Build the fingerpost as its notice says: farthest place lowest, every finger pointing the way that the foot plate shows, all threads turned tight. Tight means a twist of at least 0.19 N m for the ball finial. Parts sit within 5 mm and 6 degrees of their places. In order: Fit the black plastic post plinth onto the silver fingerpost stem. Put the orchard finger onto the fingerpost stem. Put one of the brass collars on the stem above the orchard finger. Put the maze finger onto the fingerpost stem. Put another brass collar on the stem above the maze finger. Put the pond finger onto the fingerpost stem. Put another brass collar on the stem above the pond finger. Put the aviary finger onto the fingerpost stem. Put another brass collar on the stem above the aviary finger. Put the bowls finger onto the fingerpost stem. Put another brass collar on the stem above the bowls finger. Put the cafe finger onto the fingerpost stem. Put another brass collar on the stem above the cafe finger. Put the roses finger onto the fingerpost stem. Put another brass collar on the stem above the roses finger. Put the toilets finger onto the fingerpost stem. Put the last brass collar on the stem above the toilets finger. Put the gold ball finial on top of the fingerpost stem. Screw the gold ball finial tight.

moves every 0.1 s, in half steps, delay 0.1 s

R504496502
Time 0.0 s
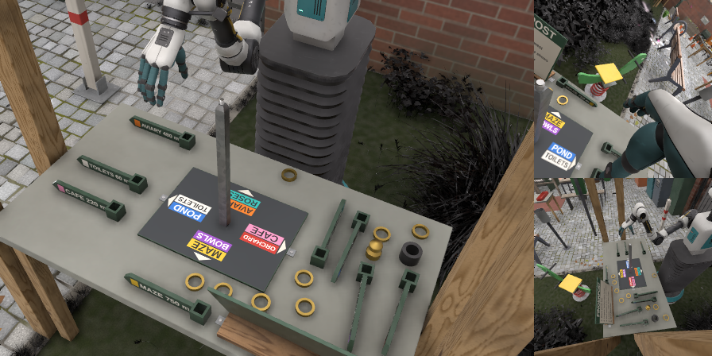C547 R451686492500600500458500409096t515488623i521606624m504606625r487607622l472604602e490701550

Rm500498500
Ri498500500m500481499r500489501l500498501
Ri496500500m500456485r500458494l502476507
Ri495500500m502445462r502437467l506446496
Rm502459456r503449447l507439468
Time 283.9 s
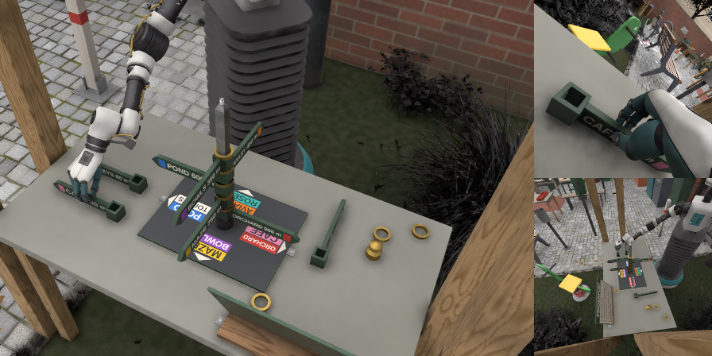C547 R383790497493599486456484412006t518542623i523563623m504563628r490540565l478539558e418726601

R501478503
R503458504
R511434505500504500500
R523424512503508499500
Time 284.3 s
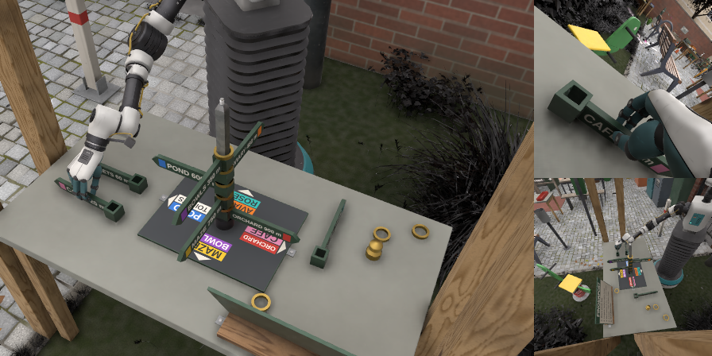C547 R383786497493599486456484412006t518542622i523564624m504562628r490540565l478539558e413724604

R539434520505514498500
R553452529507520495500
R552470530507518495500
R540476527506512496500
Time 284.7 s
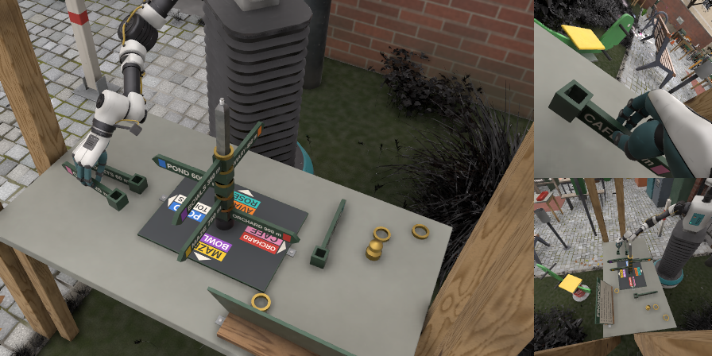C547 R391775501494599491446489417006t519542622i523564624m504562628r490540565l478539558e408722608

R522484518
hold
hold
hold
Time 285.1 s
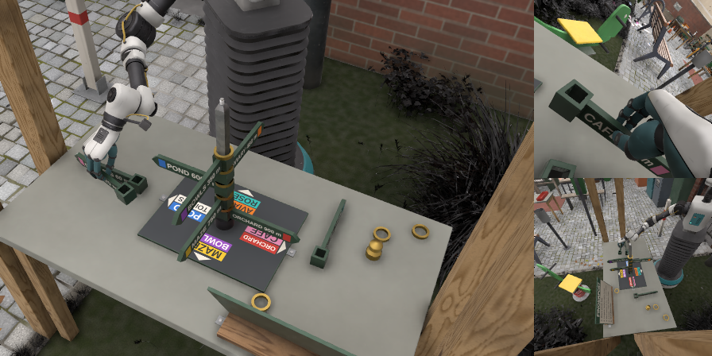C547 R395773504494600493443491418006t519543622i523564624m504562628r490540565l478539558e407721609

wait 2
R502492501
hold
R502494501
hold
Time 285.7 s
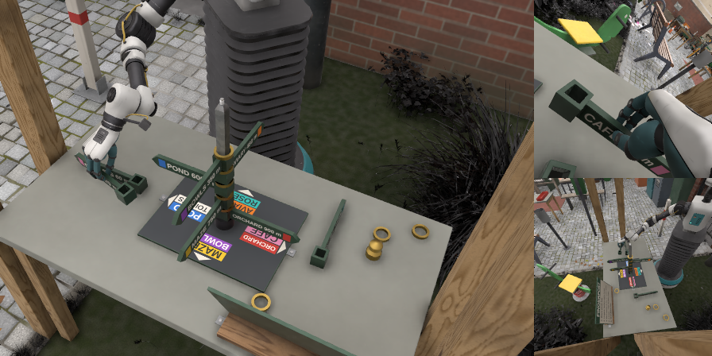C547 R395773504494600493443491418006t519543622i523564624m504562628r490540565l478539558e407721609

hold
hold
R515488519501504498500
R532482538504508497500
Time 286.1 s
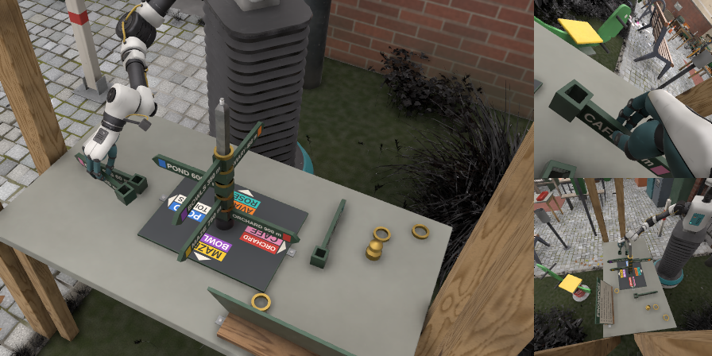C547 R396773505495600494442492419006t519543622i523564624m504562628r490540565l478539558e407721610

R550480561504514496500
R560484577506518496500
R568492588507520495500
R574498588504520496500
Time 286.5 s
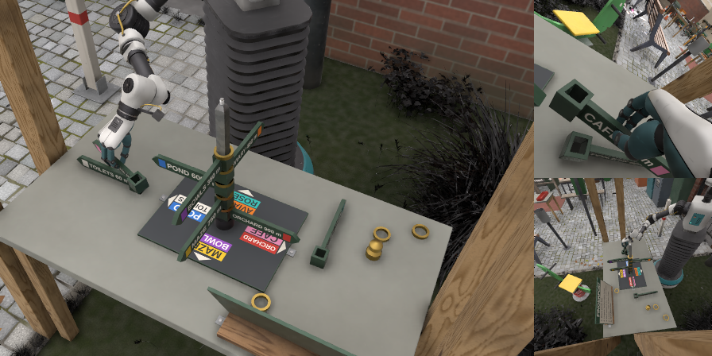C547 R407771519497600497433496426006t519543622i523564624m504562628r490540565l478539558e400717617

R573504583504518496500
R572508576504514496500
R559506561502510496500
R547504546501508498500
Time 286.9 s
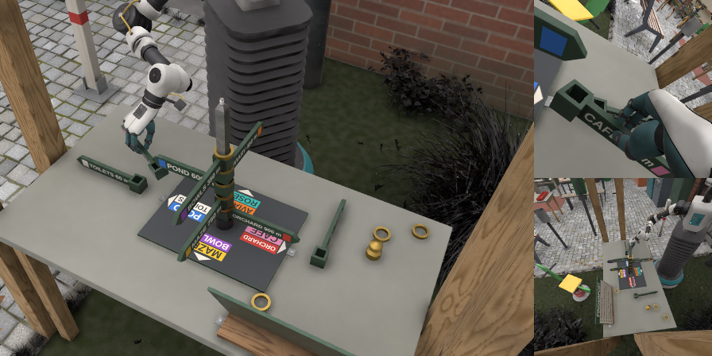C547 R421773534499600499426499433006t519543622i523564624m504562628r490540565l478539558e403724624

R526500524
R512498508
hold
hold
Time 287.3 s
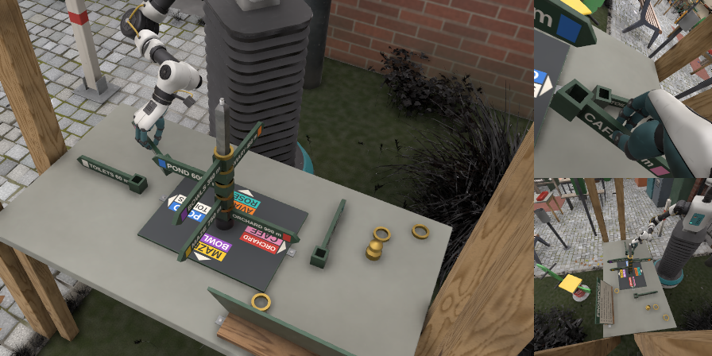C547 R424773537500600500425500434006t519543622i523564624m504562628r490540565l478539558e406728626

hold
hold
R504496502
hold
hold
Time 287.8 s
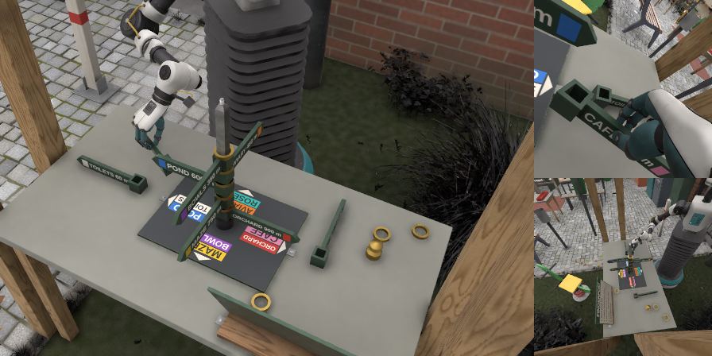C547 R424773537500600500425500434006t519543622i523564624m504562628r490540565l478539558e406728626

hold
R502496501 B498500503
B494500514
B488501529
R501494503 B483502543
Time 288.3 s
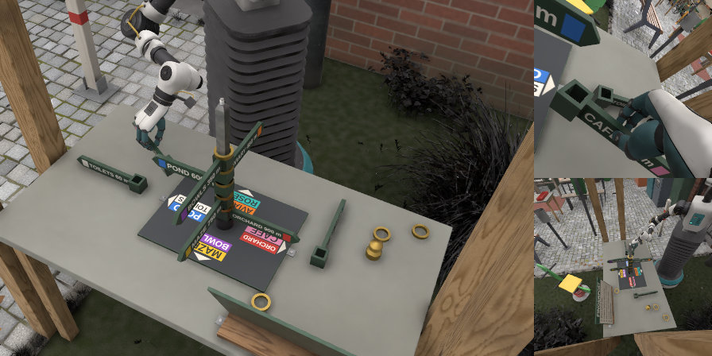C547 R427774536500600500427500432006t519543622i523564624m504562628r490540565l478539558e407728625

B478503555
B474503564
B471503570
B470503573
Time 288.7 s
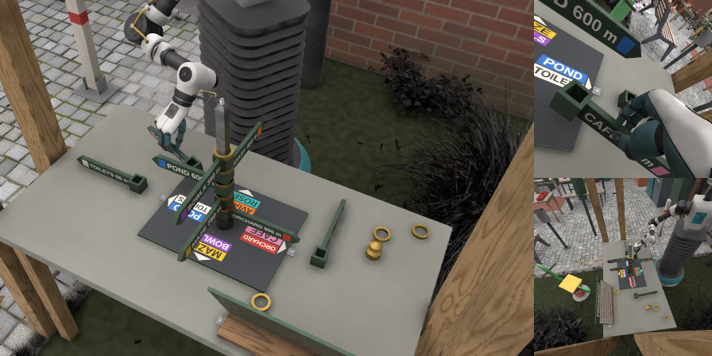C547 R447774535500600500439500421006t519543622i523564624m504562628r490540565l478539558e413728618

B471503573
B473502568
B475502562
B479502552
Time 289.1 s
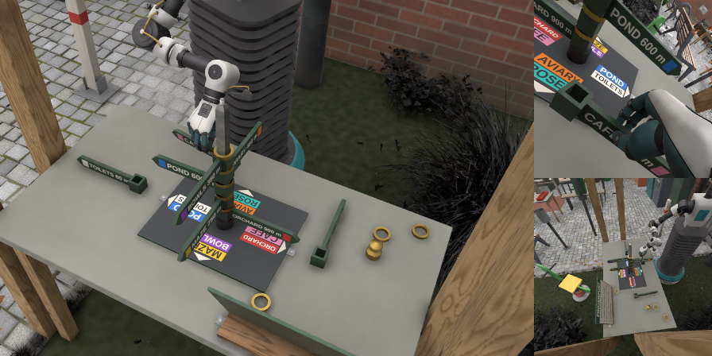C547 R471774537500600500457500410006t519543622i523564624m504562628r490540565l478539558e420728612

B485502539
B490502525
hold
hold
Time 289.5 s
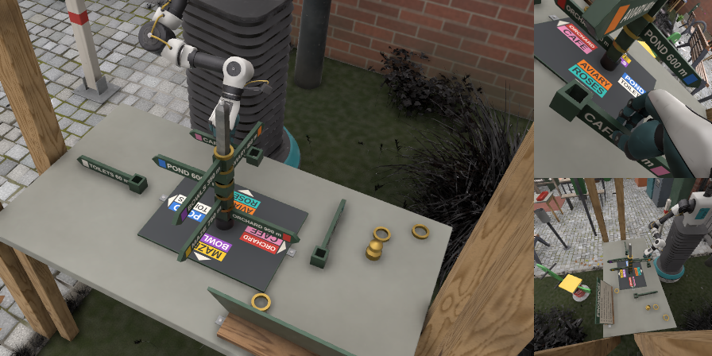C547 R483774541500600500467500406006t519543622i523564624m504562628r490540565l478539558e424728610

hold
hold
hold
hold
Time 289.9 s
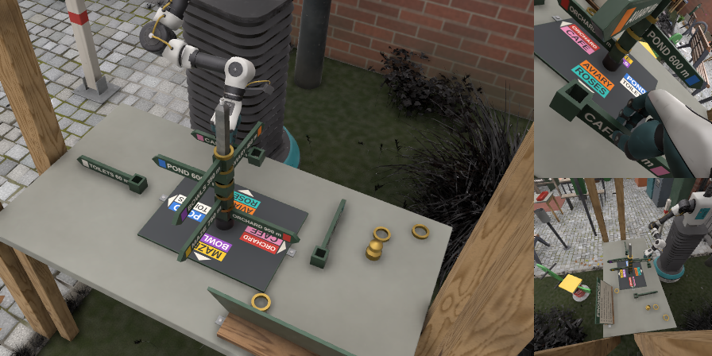C547 R483774540500600500467500406006t519543622i523564624m504562628r490540565l478539558e423728610

R497504510493504501500
R495514515487506503500
R497518519481506506500
R504514520476506508500
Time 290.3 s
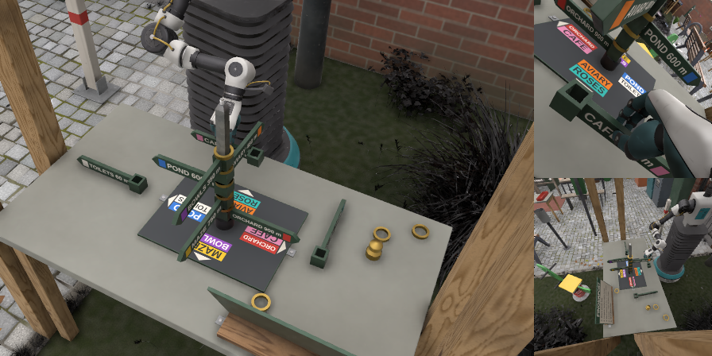C547 R482776542498600494464494407006t519543622i523564624m504562628r490540565l478539558e426734616

R505520516479506507500
R504526511486506506500
R502518505492504503500
hold
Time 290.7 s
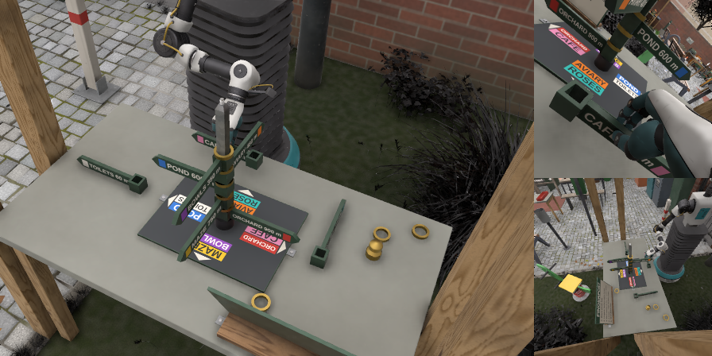C547 R482781544493598482461481410006t519543622i523564624m504562628r490540565l478539558e433742626

hold
hold
hold
hold
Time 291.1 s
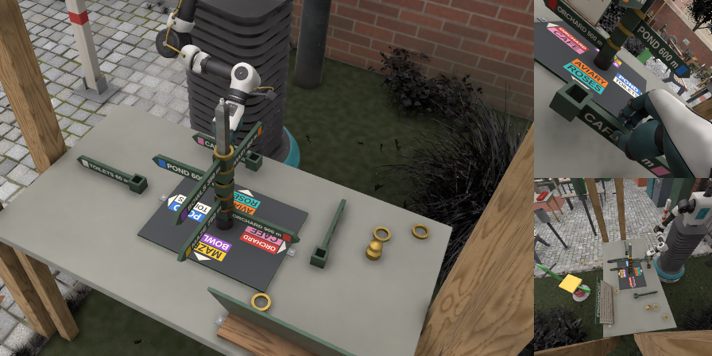C547 R482782544493598482461480410006t519543622i523564624m504562628r490540565l478539558e432742627

R502494501
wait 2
R502510501
R501528503501502498500
R501538503
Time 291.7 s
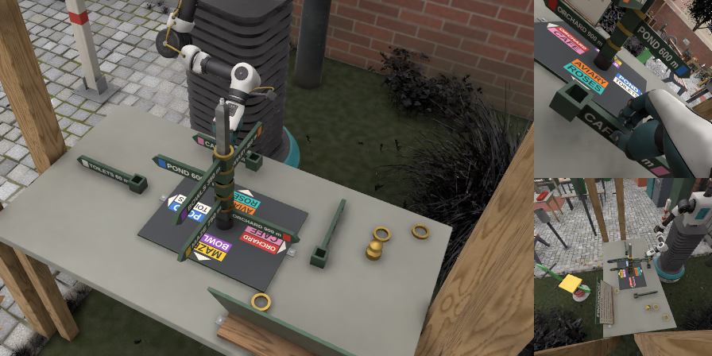C547 R482783544493598482461480410006t519543622i523564624m504562628r490540565l478539558e433743628

R501534503
R501520503
hold
hold
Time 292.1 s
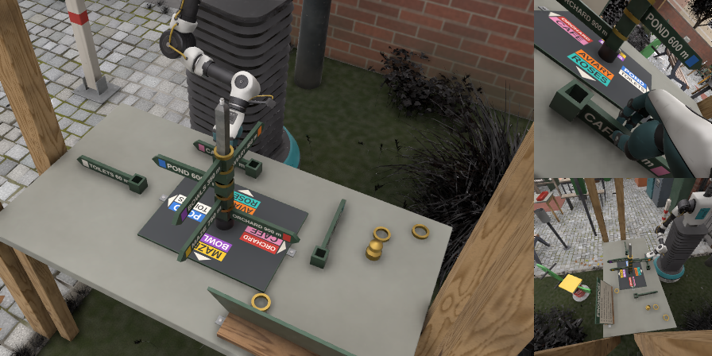C547 R482790544494598482460481410006t519543622i523564624m504562628r490540565l478539558e435744630

hold
R502498501
R502500501
hold
hold
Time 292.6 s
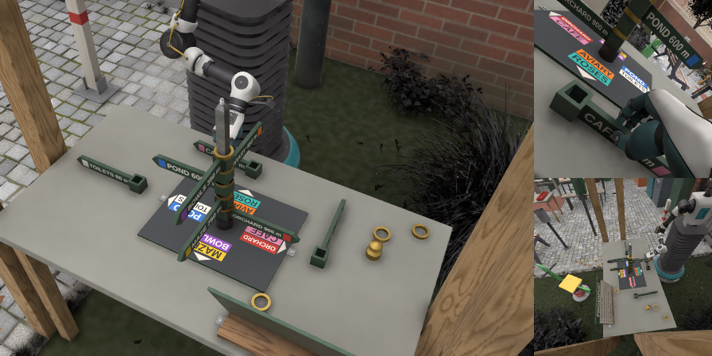C547 R482790544494598482460481410006t519543622i523564624m504562628r490540565l478539558e435745630

Rt501513494i499492497m500495498
Rt499500500i500499500m500499500
R500496500t500498500i500502500m500502500
R501490503t500496500i500504500m500504500
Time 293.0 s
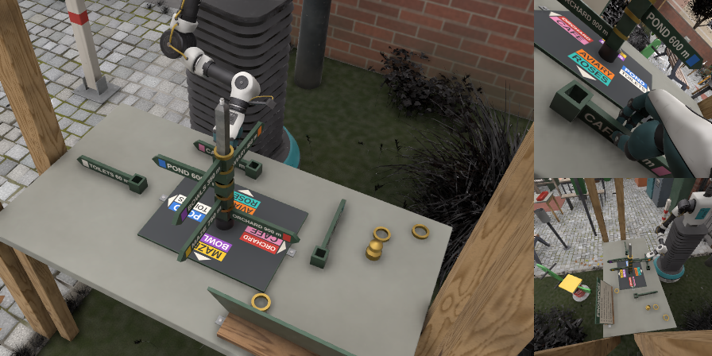C547 R482790544494598482460481410008t519541623i523565624m503562628r490540565l478539558e435745630

R503472504t499486500i500512500m500513498
R504452506500498500500t497478501i500517501m501514498r500500501l500500501
R514442512504488502500t497482501i500512501m502509498
R527450518507478504500t498490501i500502501m502503499r500500501
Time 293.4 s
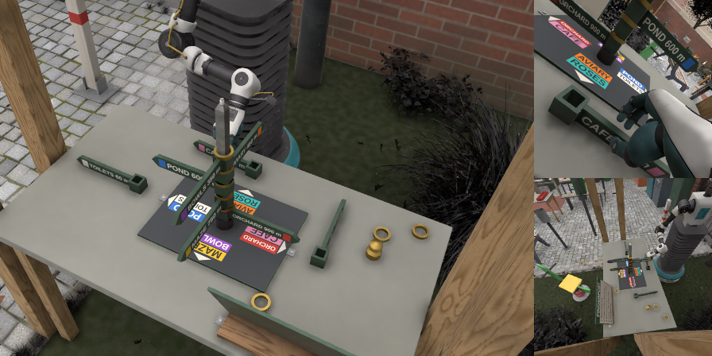C547 R483784545494598482461481410038t517524624i523580625m504575627r490540565l478539559e433743628

R537470521510470507500i500495500m502499499
R542492523510464507500i500494500
R544506524510462507500t499500500
R542512523510462507500
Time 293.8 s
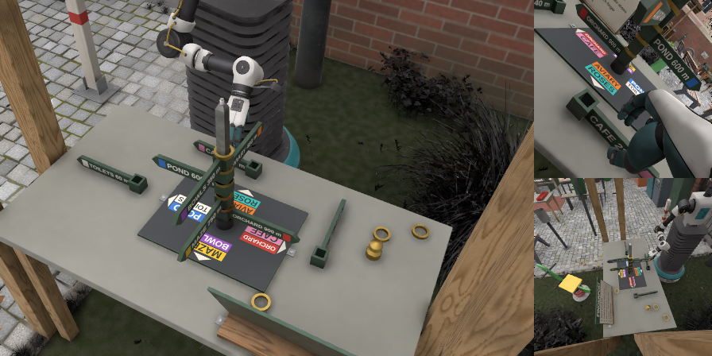C547 R490780549493599487483486402042t516518624i523576625m506576625r490540566l478539559e434744629

R543510521510462507500
R541508521511462505500
R541506521509462504500
R541502521509460504500
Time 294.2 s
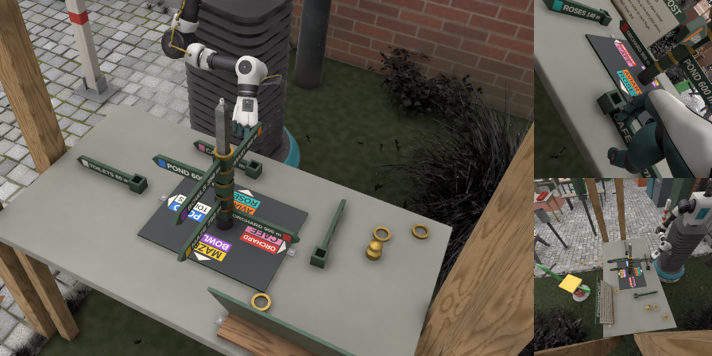C547 R498782553491599492510493401042t515519624i523575625m506575625r490540566l478539559e437746631

R542496519509460504500
R542492519509462504500
R542490519509462504500
R543486517510462503500
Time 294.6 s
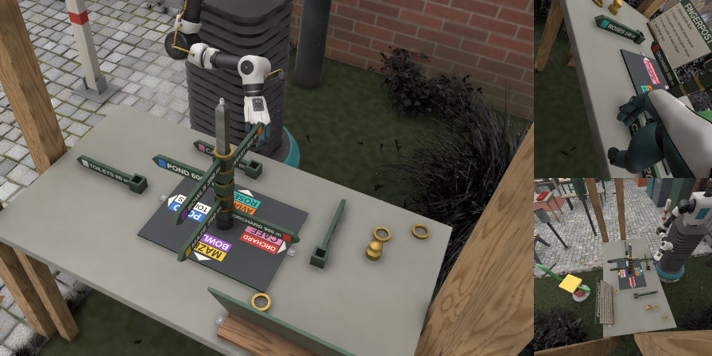C547 R506782557489599496536500407042t515519624i523575625m506575625r490540566l478539559e441747631

R539484515510462503500
R538484514510462503500
R537484516508460502500
R537482516508460502500
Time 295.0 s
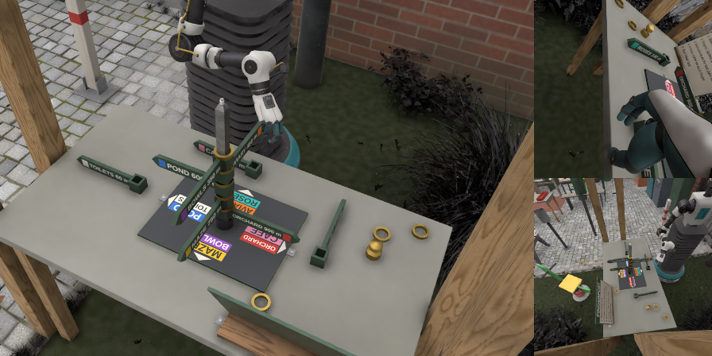C547 R514779560488599499560507420042t515519624i523575625m506575625r490540566l478539559e444747627

R534484517506460501500
R531486518505462503500
R530490517506462501500
R527492518504460500500
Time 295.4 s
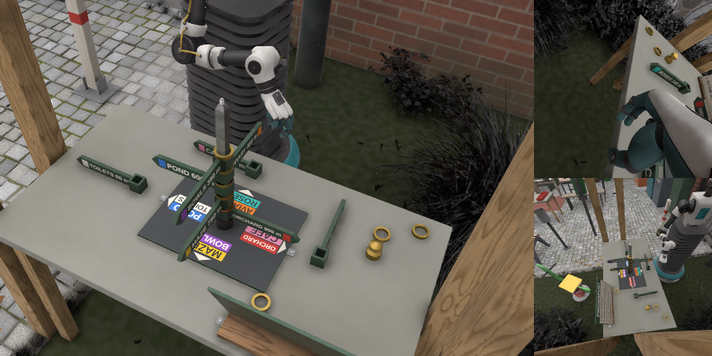C547 R521777563486599500580511440042t515519624i523575625m506575625r490540566l478539559e447746623

R523496516504460500500
R521498520504462497500
R520502519504462497500
R517506520502460496500
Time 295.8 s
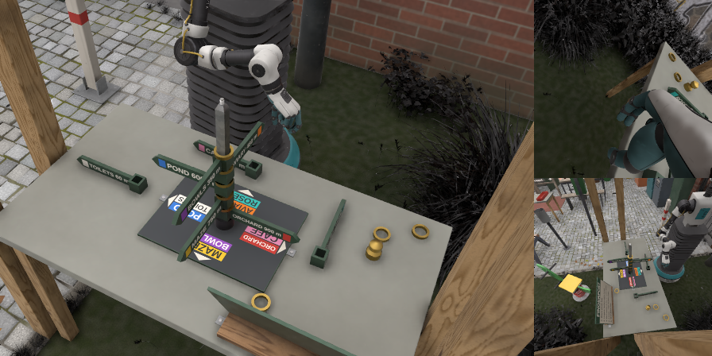C547 R526777567487599499593512465042t515519624i523575625m506575625r490540566l478539559e448745621

R512508517502460496500
R504510513501462494500
R497510510499462493500
R490510506499460493500
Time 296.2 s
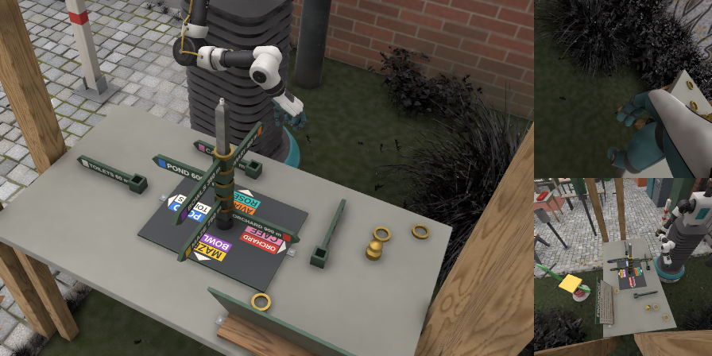C547 R528779569491600497599509492042t515519624i523575625m506575625r490540566l478539559e445743617

R483506503500460491500
R477506497500462491500
R468504493500462491500
R460500487497462492500
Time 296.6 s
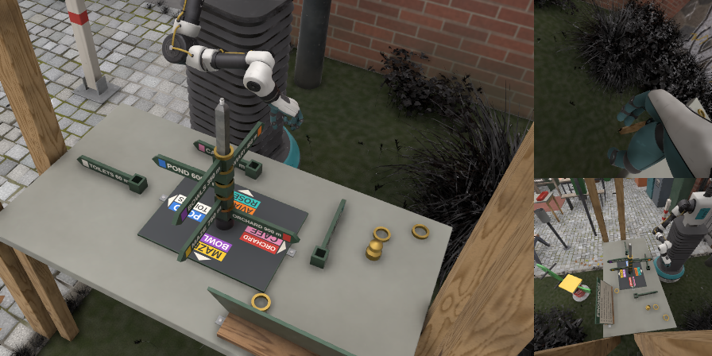C547 R524781569498600494598504520042t515519624i523575625m506575625r490540566l478539559e436736610

R450496479498462490500
R445496475498462490500
R438492471498462490500
R436490468498462490500
